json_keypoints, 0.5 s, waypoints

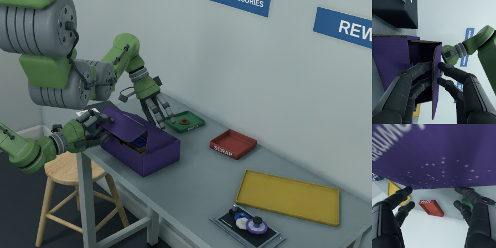R 554 30 900, 21 -48 -85, 32 86 -40, 85, tips 18 -51 146, 18 50 146, -18 51 146, -18 -51 147. L 381 77 928, 100 4 4, -4 0 100, 5, tips 18 14 146, 18 -7 145, -18 -7 145, -18 14 145. Base. Camera -231 -930 1581, 59 64 -48, 75 -66 5
{"right": {"points": [529.6, 87.8, 1002.8, 537.3, -14.6, 921.6, 571.1, 74.9, 879.3], "thumb": [18.3, -50.8, 146.4], "index": [18.4, 49.8, 146.4], "middle": [-18.4, 50.7, 146.3], "ring": [-18.4, -50.6, 146.8]}, "left": {"points": [261.3, 71.7, 923.0, 380.6, 76.9, 940.2, 381.6, 76.9, 915.5], "thumb": [18.4, 13.8, 145.5], "index": [18.4, -6.9, 145.4], "middle": [-18.4, -7.0, 145.0], "ring": [-18.4, 13.8, 145.3]}, "base": [0.0, 0.0, 0.000]}

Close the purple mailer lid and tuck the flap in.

{"right": {"points": [529.7, 87.7, 1002.8, 537.3, -15.2, 921.9, 571.1, 75.5, 879.0], "thumb": [18.3, -51.2, 146.4], "index": [18.4, 50.9, 146.6], "middle": [-18.4, 51.0, 146.3], "ring": [-18.4, -51.0, 146.7]}, "left": {"points": [262.9, 73.3, 916.4, 384.4, 78.5, 934.4, 380.6, 78.3, 881.2], "thumb": [18.4, 28.1, 146.0], "index": [18.4, -21.1, 146.4], "middle": [-18.4, -20.5, 146.5], "ring": [-18.4, 29.7, 146.4]}, "base": [0.6, -0.5, 0.000]}
